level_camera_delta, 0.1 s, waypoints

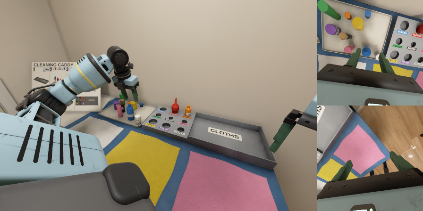R 284 203 131, 0 100 0, 57 0 -82, 110. L -140 274 551, 10 97 20, 90 0 -44, 53. Base. Head 55 30. Camera 406, 0 50 87, 100 0 0

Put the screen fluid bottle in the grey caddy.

R500500500 L489515499499500500500 B500500500 E496497
